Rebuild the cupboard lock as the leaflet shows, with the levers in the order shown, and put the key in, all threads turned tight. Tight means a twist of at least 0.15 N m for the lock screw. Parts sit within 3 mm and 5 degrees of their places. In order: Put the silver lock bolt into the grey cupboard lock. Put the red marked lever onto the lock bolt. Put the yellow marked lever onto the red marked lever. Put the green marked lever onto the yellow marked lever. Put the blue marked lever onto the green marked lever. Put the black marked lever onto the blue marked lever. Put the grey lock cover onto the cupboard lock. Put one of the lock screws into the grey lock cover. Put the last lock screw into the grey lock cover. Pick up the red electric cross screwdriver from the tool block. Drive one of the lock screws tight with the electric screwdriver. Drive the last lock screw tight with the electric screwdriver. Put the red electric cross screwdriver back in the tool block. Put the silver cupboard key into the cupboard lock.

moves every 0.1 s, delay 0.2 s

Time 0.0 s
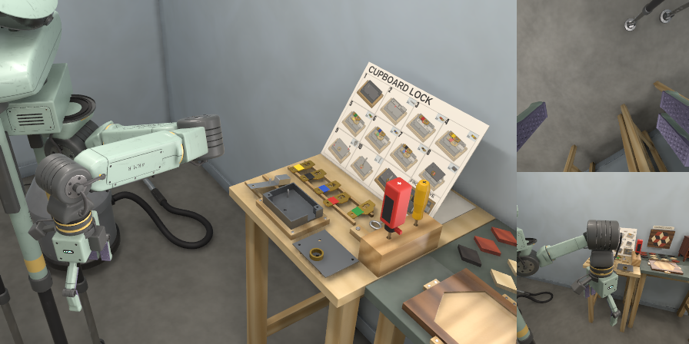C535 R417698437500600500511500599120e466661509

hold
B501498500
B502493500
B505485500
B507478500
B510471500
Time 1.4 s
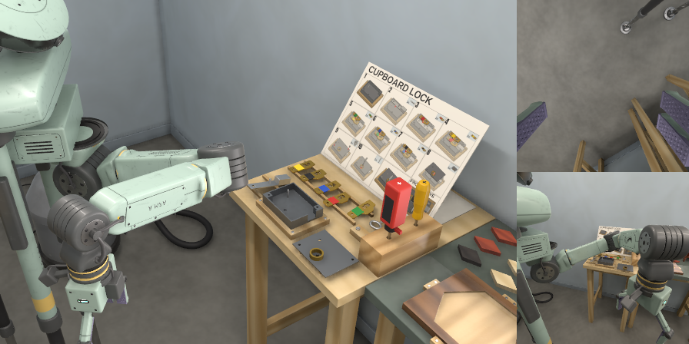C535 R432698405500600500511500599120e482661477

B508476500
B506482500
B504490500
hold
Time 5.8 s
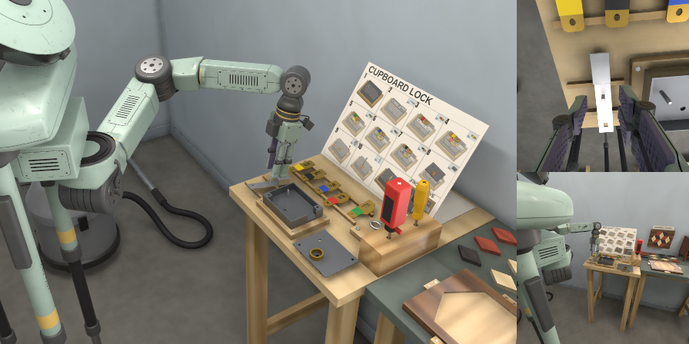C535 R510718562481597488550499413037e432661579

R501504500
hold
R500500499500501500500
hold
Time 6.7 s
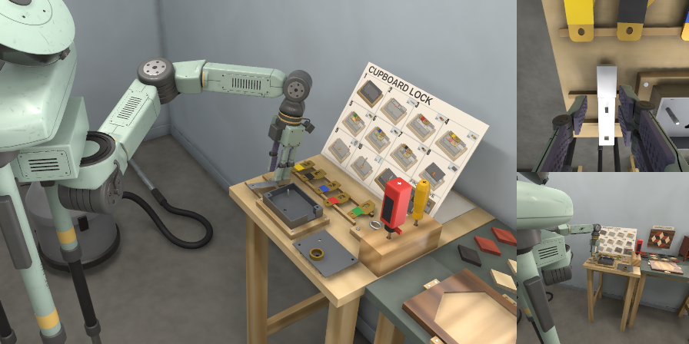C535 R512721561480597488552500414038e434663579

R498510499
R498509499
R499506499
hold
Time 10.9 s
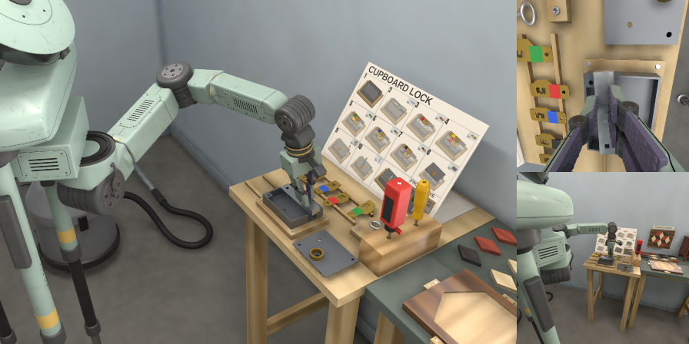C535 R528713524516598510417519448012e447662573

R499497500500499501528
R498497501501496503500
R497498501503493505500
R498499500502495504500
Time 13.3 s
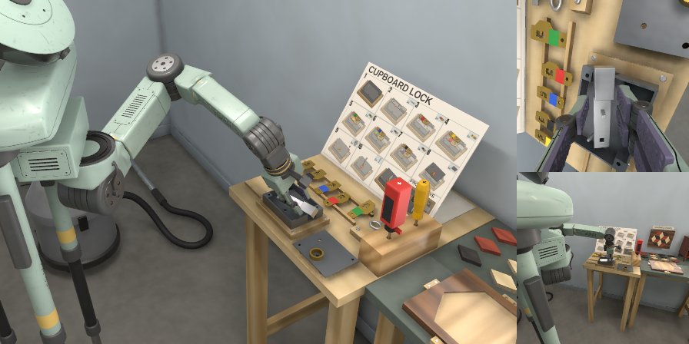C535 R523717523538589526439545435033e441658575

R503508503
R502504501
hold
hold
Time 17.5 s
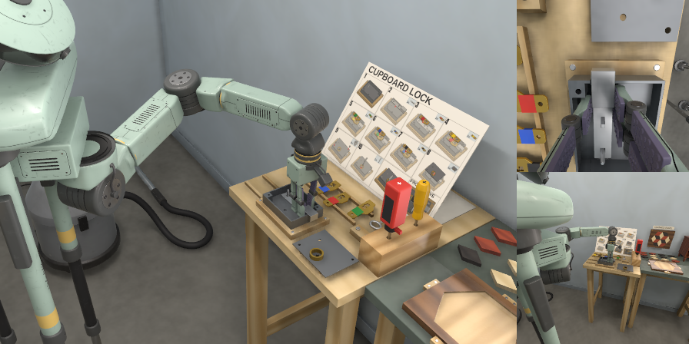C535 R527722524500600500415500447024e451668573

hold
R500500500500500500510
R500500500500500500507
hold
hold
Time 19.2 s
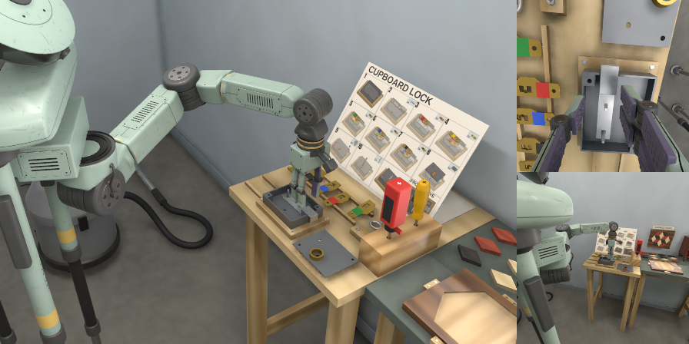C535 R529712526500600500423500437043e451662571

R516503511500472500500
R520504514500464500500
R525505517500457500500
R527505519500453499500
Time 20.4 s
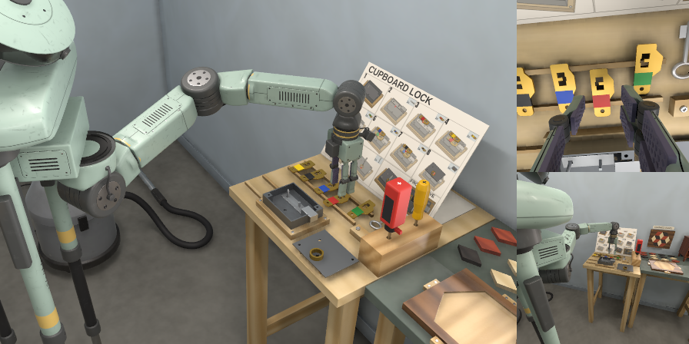C535 R552718542500600500550500413043e464662562

hold
R500500500
hold
R500501500
R500506499
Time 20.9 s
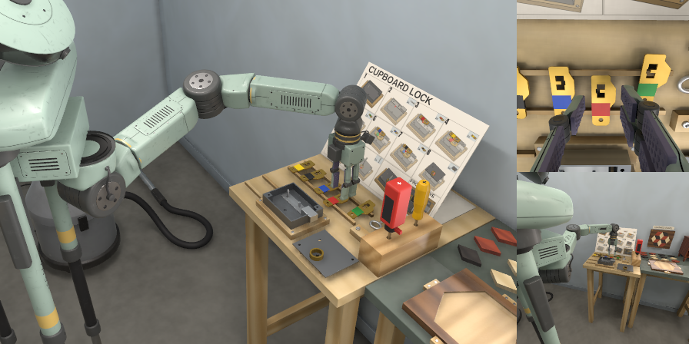C535 R553720543500600499553499415043e464663562

R501512499501500499500e500509503
R501515500
R500513500
R500507500
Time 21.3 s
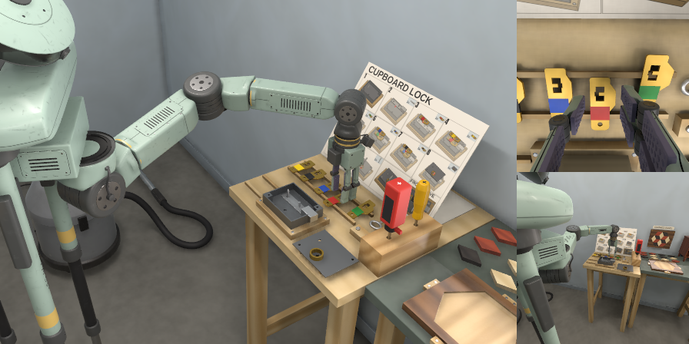C535 R553724543501600500553500415043e464666563

R500502500
hold
hold
R500500500500500500480
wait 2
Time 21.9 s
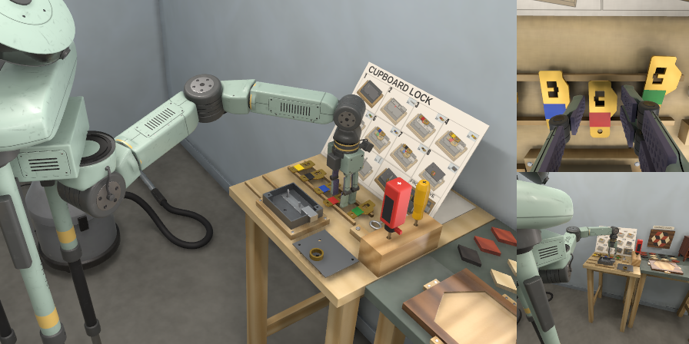C535 R553726543501600500553500415043e464667563

hold
hold
hold
hold
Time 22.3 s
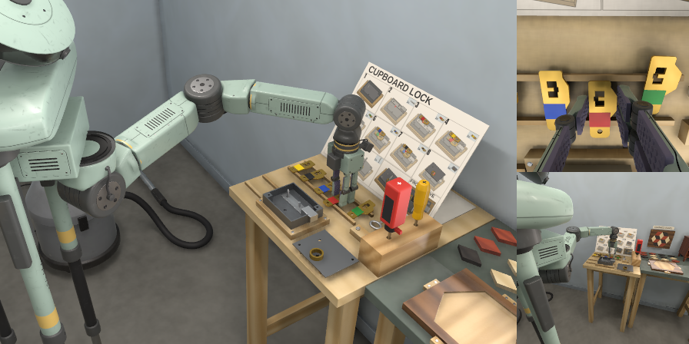C535 R553726543501600500553500415033e464666563

hold
hold
hold
R500489500
R499477499500502500500
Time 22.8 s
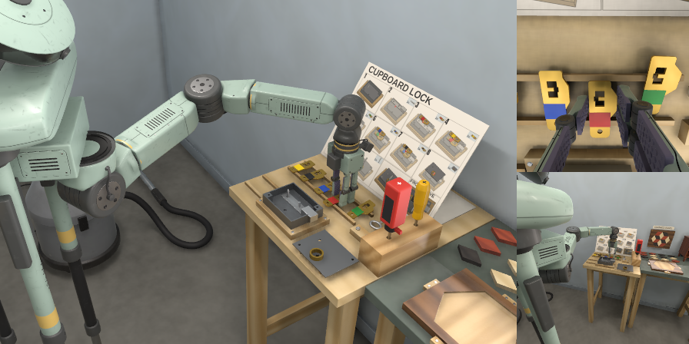C535 R553726543501600500553500415033e464666563

R492470497500511500500
R485472494500521500500
R479481493500530501500
R476492491500535501500
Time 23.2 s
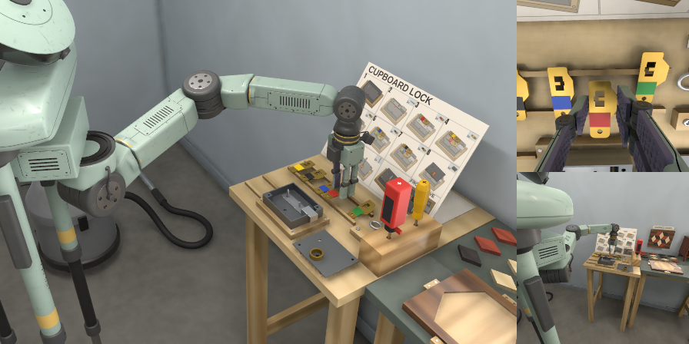C535 R551717542501600500544500410033e461661563

R474499491500538501500
R475500491499537501500
R474500490499538501500
R474500490499537500500
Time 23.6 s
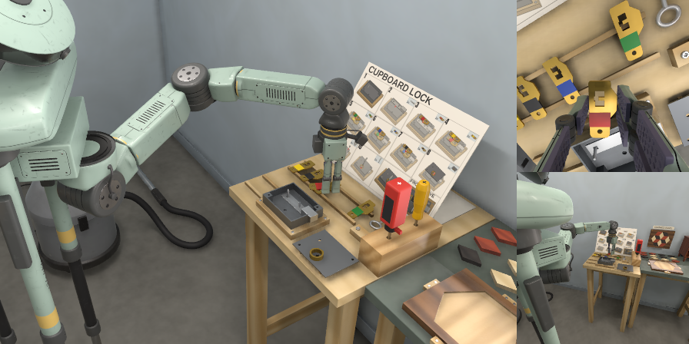C535 R541714538501600500494500400033e454661569

R475499491500537500500
R475499491500536501500
R478500491500533501500
R482501493499527501500
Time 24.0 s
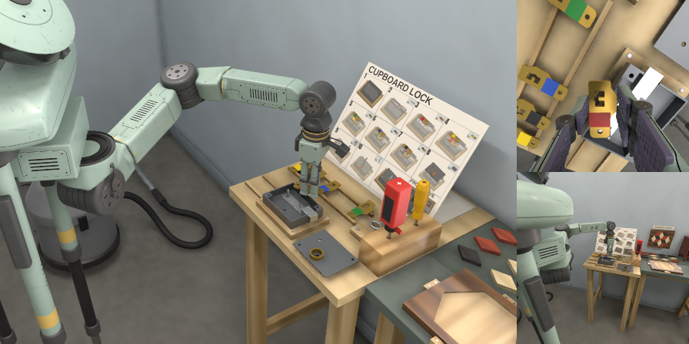C535 R530713534501600500443500418033e447663573

R486504495499520501500
R490507497500514500500
R495506498500507500500
hold
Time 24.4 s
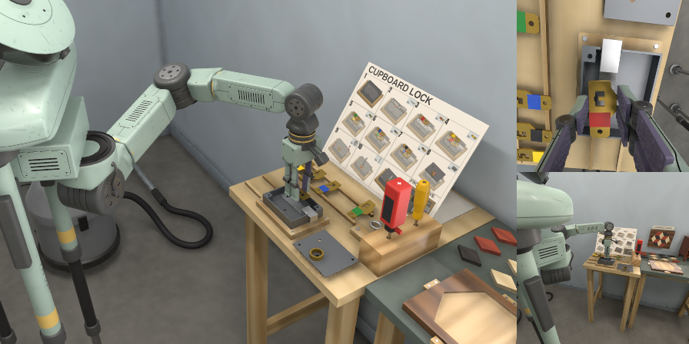C535 R523715531500600499418499443033e444665576

hold
R501500500500500500500
hold
R500504500
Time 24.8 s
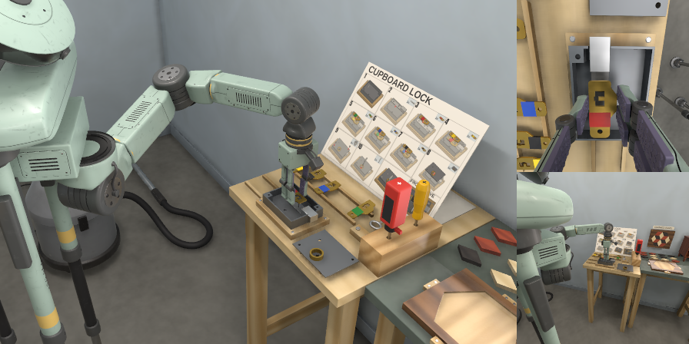C535 R522716531500600499415499447033e444666576

R500507500500501499500
R500509500
R500510500
R500510500
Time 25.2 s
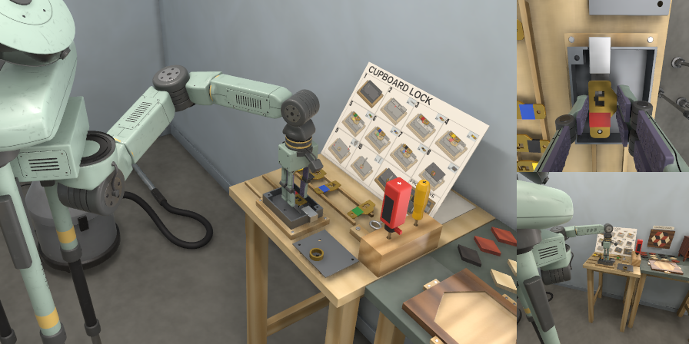C535 R522718531501600499415500447033e443667576

R500509500
R500506500
hold
hold
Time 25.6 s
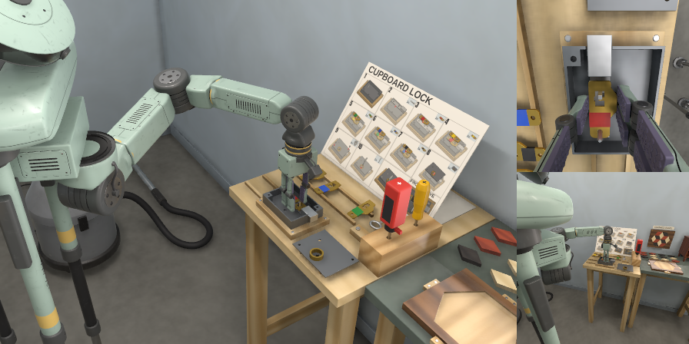C535 R522722531501600499415500447033e443669577

hold
R500500500500500500510
R500500500500500500506
hold
hold
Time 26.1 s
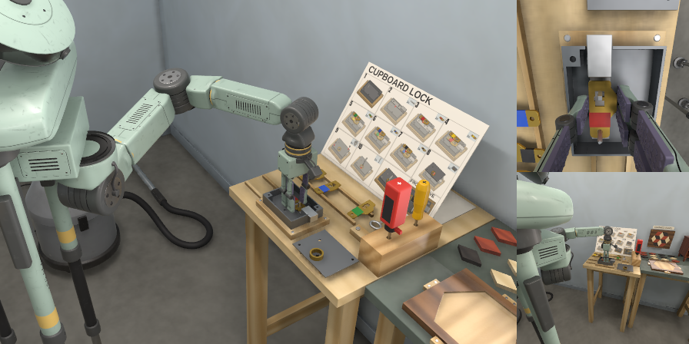C535 R522722531501600499415500447037e443669577

hold
hold
R500487500
R500475501500499500500
R501474506500494500500
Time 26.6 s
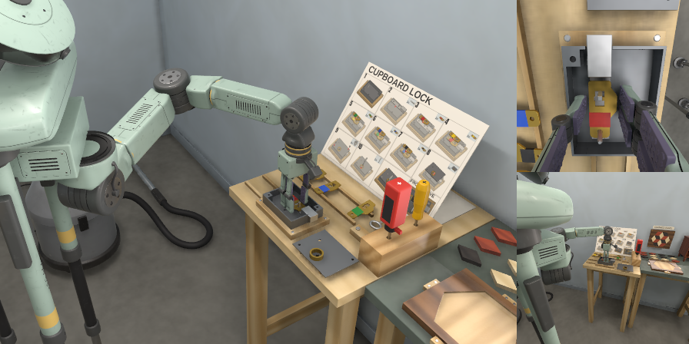C535 R522720531501600499415500447039e443668577

R503481514500487500500
R505491522500481500500
R506498529500475500500
R507503538500466501500
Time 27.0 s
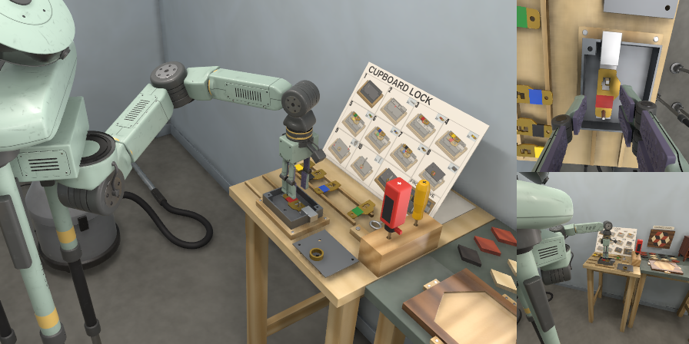C535 R523712538501600499428500430039e442663576

R509505547500458501500
R511506554500451500500
R511506557500448500500
R510505554500451500500
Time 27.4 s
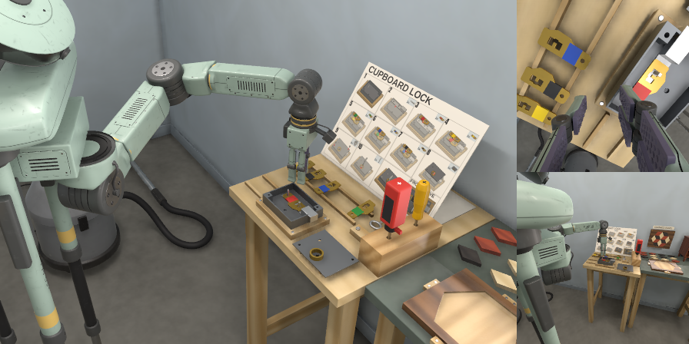C535 R527714555500600499474499403039e439662577

R509505548501457500500
R508505540501465500500
R506505530501473500500
R504510518501483500500
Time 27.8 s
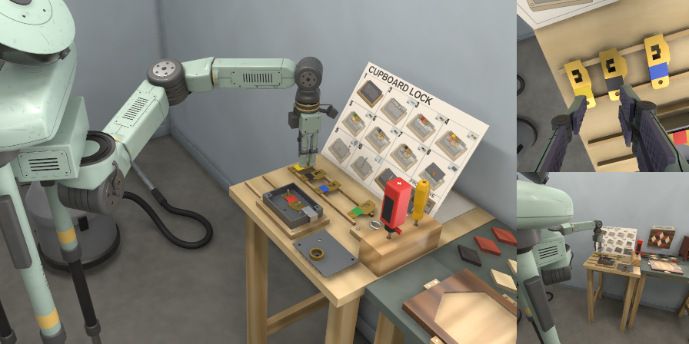C535 R531716576500600499537499407039e440662577

R502514510501490500500
R501511504
hold
R500500500500500500500
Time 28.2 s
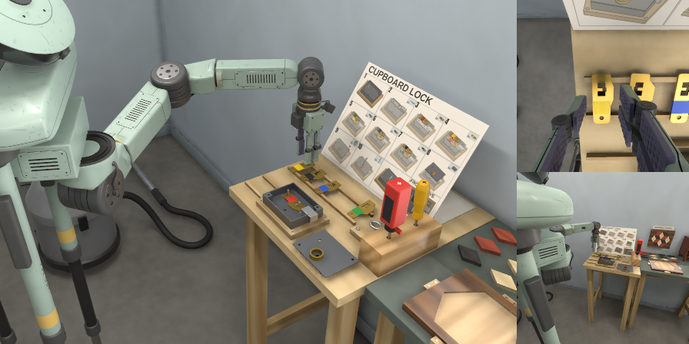C535 R532720581500600499553499415039e442664577

hold
hold
R501507499
R501513499501500500500
R500516500
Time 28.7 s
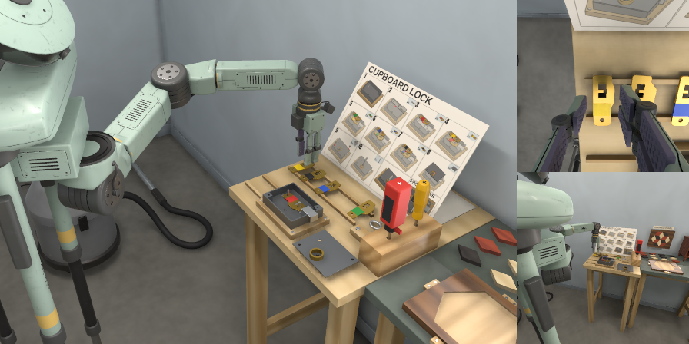C535 R532720581500600499553499415039e442665577

R500513500
R500507500
hold
hold
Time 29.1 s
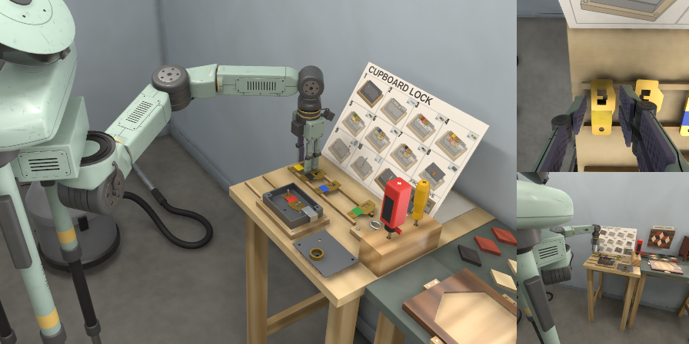C535 R532726581500600500553500415039e442667577

R500501500500500500480
hold
hold
hold
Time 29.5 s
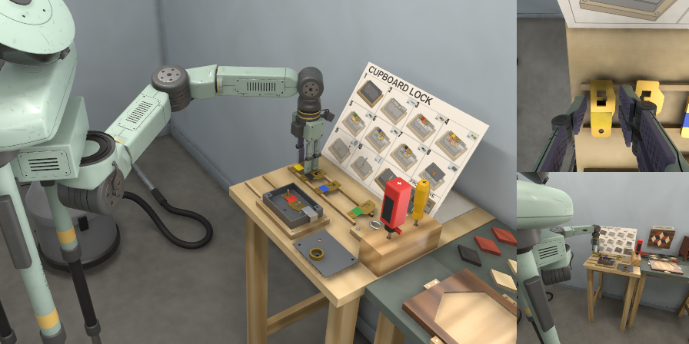C535 R532726581501600500553500415035e441667577

hold
hold
hold
hold
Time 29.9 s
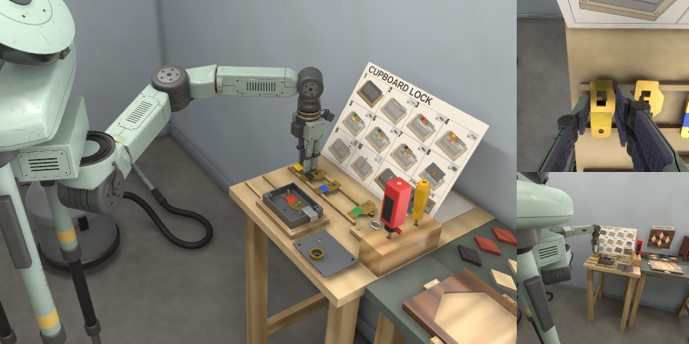C535 R532726581501600500553500415029e441667577

R500489500
R500477499500502500500
R498469489500510500500
R496471479500519500500
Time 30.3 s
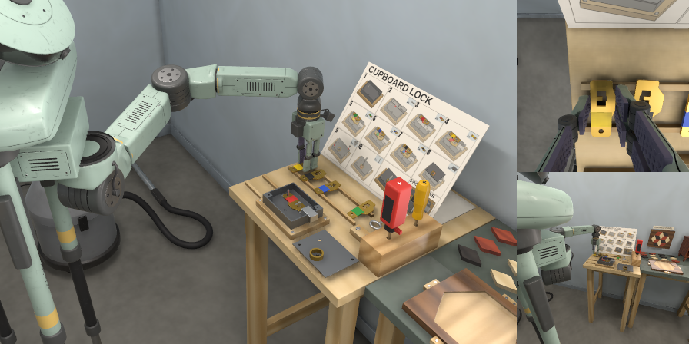C535 R532723581500600500553500415029e441665577

R494482469500528500500
R493493462500534501500
R492499459500537501500
R492499458499538501500e499506502
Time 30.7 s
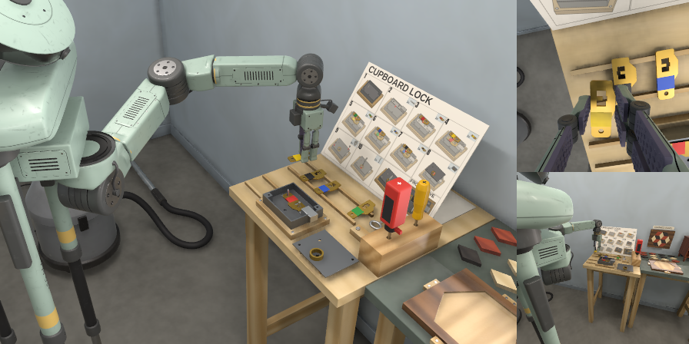C535 R530714571501600500524500403029e440661576

R491499458499538500500
R492500458499538500500
R492500459499537501500
R492500460499536501500
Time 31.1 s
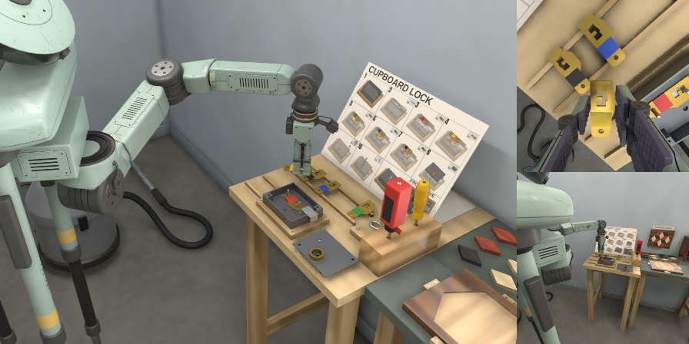C535 R526713554501600500469500405029e440663577

R493500462499534500500
R494500468500529500500
R495504476500522500500
R497507485499514500500
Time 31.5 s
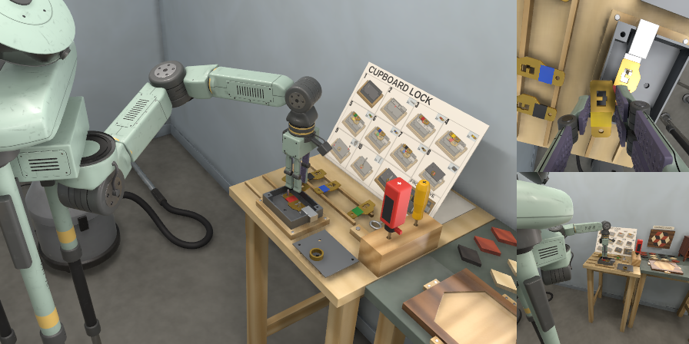C535 R523713537500600500426500432029e443664576

R499506492499507500500
hold
hold
hold
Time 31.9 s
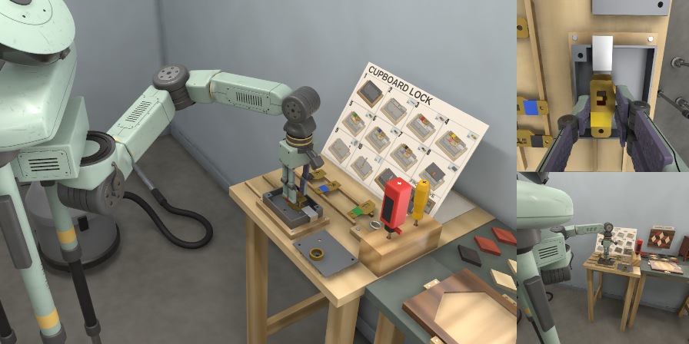C535 R522716531500600499415500447029e444665576

R500503500
R500507500
R500509500499500500500
R500509500
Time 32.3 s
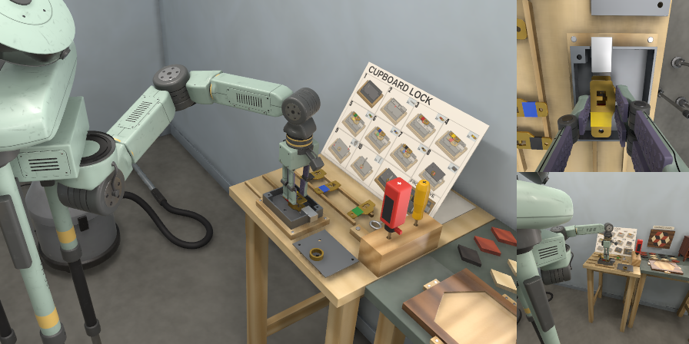C535 R522717531500600499415500447029e444666576

R500508500
R500508500
hold
hold
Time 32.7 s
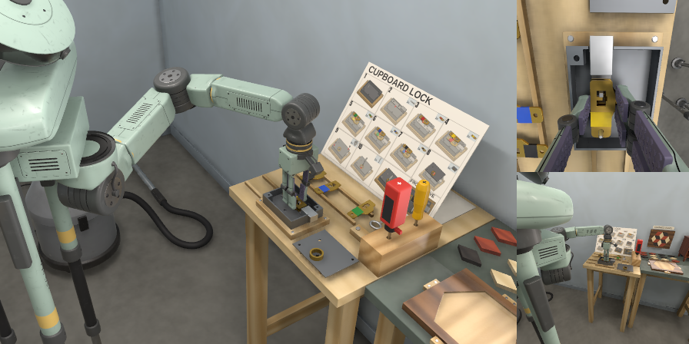C535 R522721531500600498415499447029e444668577

R500500500
hold
R500500500500500500510
R500500500500500500506
hold
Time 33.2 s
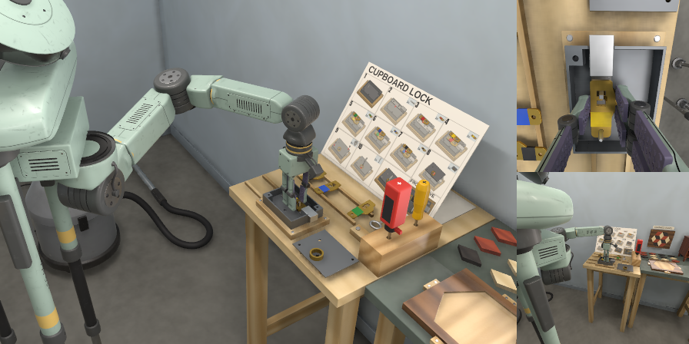C535 R522721531500600498415499447030e444668577

hold
hold
hold
R501488500
R502476500500498500511
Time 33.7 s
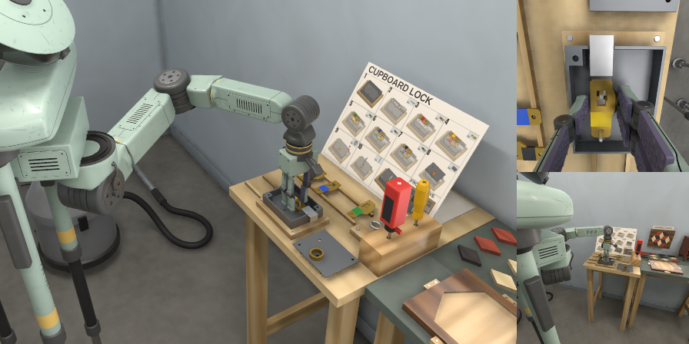C535 R522721531500600498415499447035e444668577

R507475499500493499500
R513483500500486498500
R519493500500480497500
R524500499499475497500
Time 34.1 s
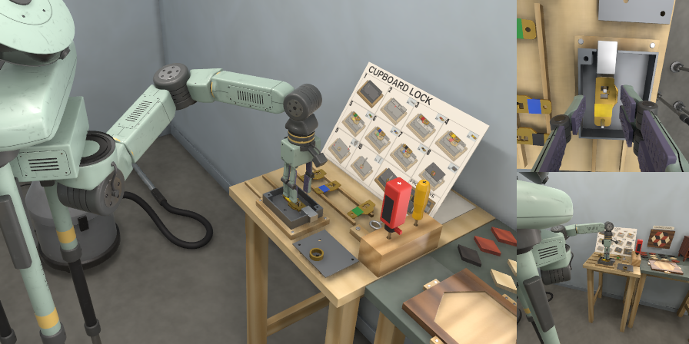C535 R525712531502600498421500438047e445664575

R532504499499467495500
R540505500499459494500
R546505500499452493500
R548506499499449493500
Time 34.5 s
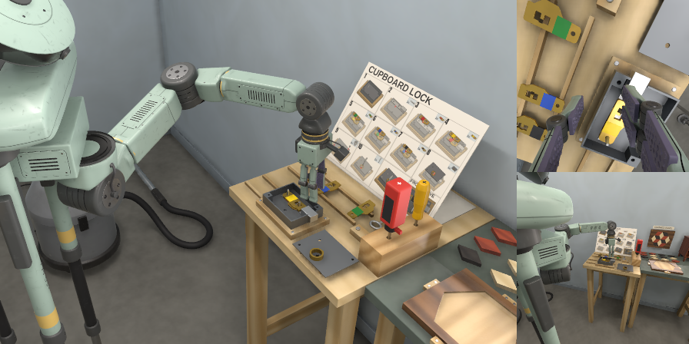C535 R538713531508600499458503409046e452662570

R545506500499453493500
R540505500499459493500
R533504500500466494500
R525505500500474496500
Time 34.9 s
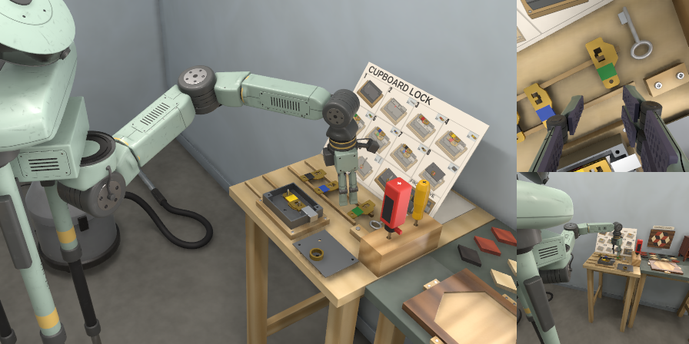C535 R557716531515599506525502403046e464661561

R517510501500483497500
R511514502500490498500
R506510501
hold
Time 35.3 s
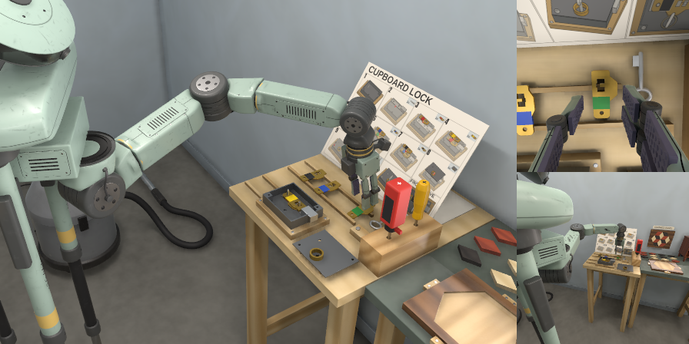C535 R565719531517598510551500414046e470662556

hold
hold
R502506501501501499500
R503513501
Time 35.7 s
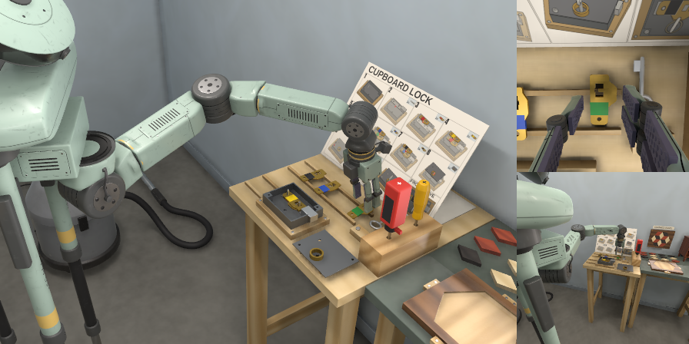C535 R566720531517598510552500414046e470663556

R503515501
R503512501
R502507501
hold
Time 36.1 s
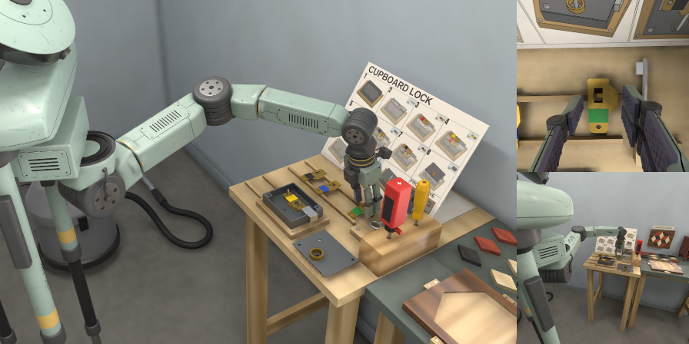C535 R567725532518598511551500414046e471665556

hold
R500500500500500499479
hold
R500500500500500500500
hold
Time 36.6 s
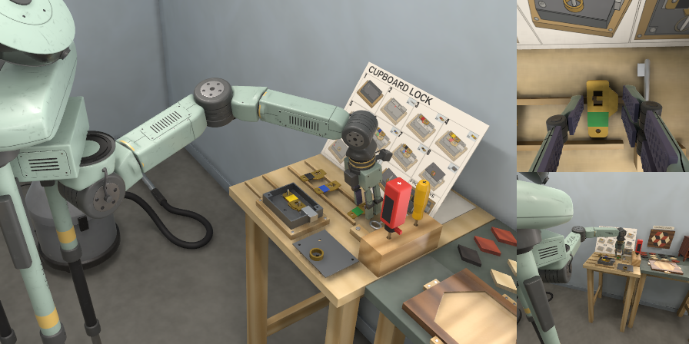C535 R567726532519598511551500414045e471666556

hold
hold
hold
hold
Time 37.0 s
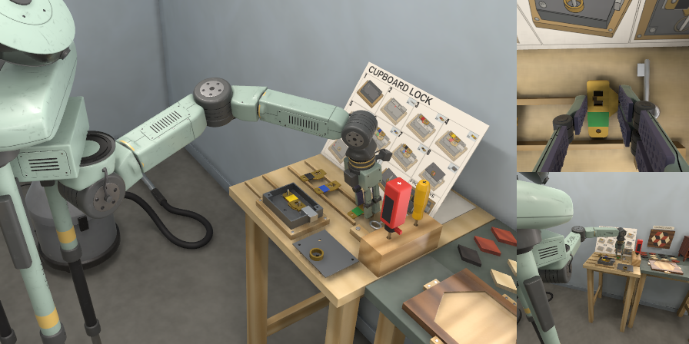C535 R567726532518598511551500414037e471666556

hold
hold
R500489500
R498476500500501500500
R492466500501508501500
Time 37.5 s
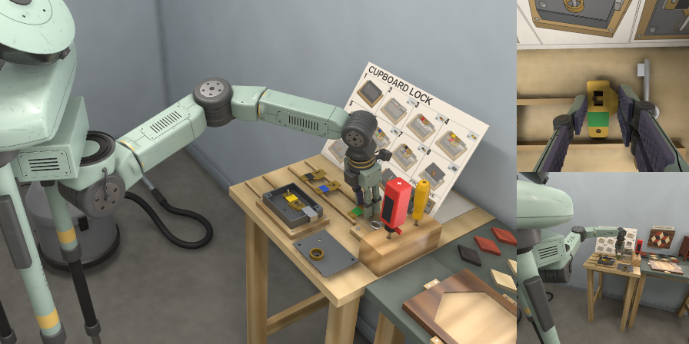C535 R567726532518598511551500414036e471665556

R484467500501516503500
R474478499501526505500
R466492499501533506500
R462500500501537506500e475506524
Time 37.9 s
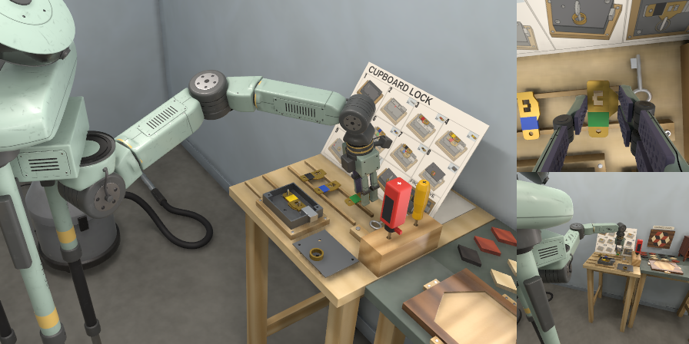C535 R562713532518598509536502407036e466659559

R461502500500537506500
R461502499500538507500
R461502499501538507500
R461502499501538507500
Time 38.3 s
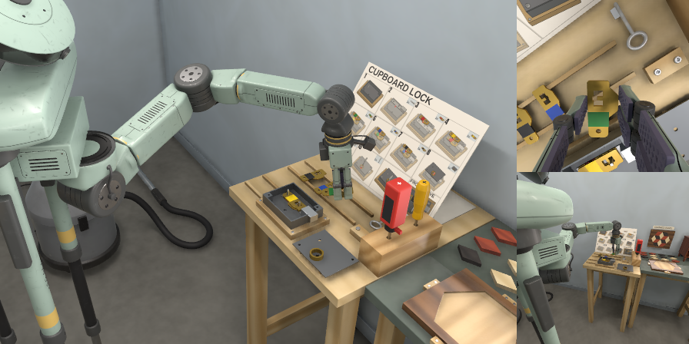C535 R546712531513599502484505401036e455661568

R462502499501537507500
R464502499501535506500
R470502499501530505500
R478506500501522504500
